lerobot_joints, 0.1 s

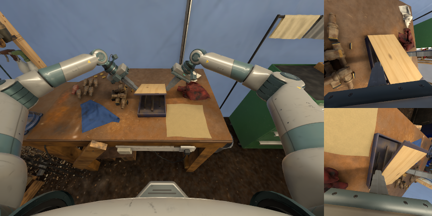R joints 79 31 -81 85 -81 64 -133, 700 -37 160, 6 55 -83, -6 84 55, 0. L joints 78 44 -80 86 -76 66 -144, 698 172 159, 8 -55 -83, -4 -83 55, 0. Torso joints 772. Base. Head 0 50. Camera 134 1 640, 64 0 -77, 0 -100 0
{"right_j1.pos": 79.5, "right_j2.pos": 30.6, "right_j3.pos": -81.2, "right_j4.pos": 84.6, "right_j5.pos": -81.3, "right_j6.pos": 63.7, "right_j7.pos": -133.0, "right_grip.pos": 0, "left_j1.pos": 78.4, "left_j2.pos": 43.6, "left_j3.pos": -79.8, "left_j4.pos": 85.8, "left_j5.pos": -75.6, "left_j6.pos": 66.1, "left_j7.pos": -144.0, "left_grip.pos": 0, "t1.pos": 771.6, "forward.pos": 0.0, "left.pos": 0.0, "turn_left.pos": 0.0, "pan.pos": 0.1, "tilt.pos": 50.0}

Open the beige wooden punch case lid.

{"right_j1.pos": 79.1, "right_j2.pos": 30.7, "right_j3.pos": -79.2, "right_j4.pos": 84.0, "right_j5.pos": -80.4, "right_j6.pos": 61.7, "right_j7.pos": -135.6, "right_grip.pos": 0, "left_j1.pos": 78.3, "left_j2.pos": 43.2, "left_j3.pos": -77.9, "left_j4.pos": 84.7, "left_j5.pos": -73.9, "left_j6.pos": 65.1, "left_j7.pos": -146.4, "left_grip.pos": 0, "t1.pos": 771.7, "forward.pos": 0.0, "left.pos": 0.1, "turn_left.pos": 0.0, "pan.pos": 0.2, "tilt.pos": 50.0}
